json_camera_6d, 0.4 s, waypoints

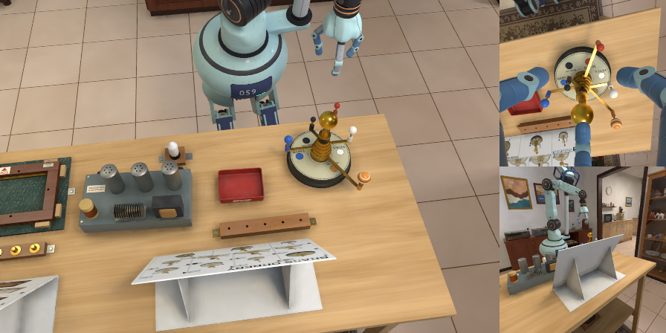R 222 -283 1131, 0 52 85, 82 49 -29, 75, tips 0 -45 146, 39 23 147, -40 23 146. Base. Camera 1128, 0 -52 -85
{"arm": {"position": [0.222, -0.283, 1.131], "rotation": [0.568, -0.703, 0.429, 0.823, 0.485, -0.294], "gripper": 0.075, "thumb": [0.000, -0.045, 0.146], "index": [0.039, 0.023, 0.147], "middle": [-0.040, 0.023, 0.146]}, "base": [0.000, 0.000, 0.000]}

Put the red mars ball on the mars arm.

{"done": true}
